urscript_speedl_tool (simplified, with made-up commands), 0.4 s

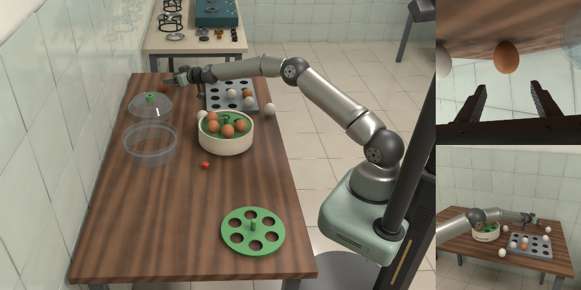R -201 791 1546, -79 34 51, -55 0 -84, 62. Base. Camera 872, 0 60 80, 100 0 0

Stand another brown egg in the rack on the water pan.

speedl(in_tool([0.014, 0.001, 0.024, 0.00, 0.00, 0.00]), a=5)
rq_move(110)
set_base([0.000, 0.000, 0.000])
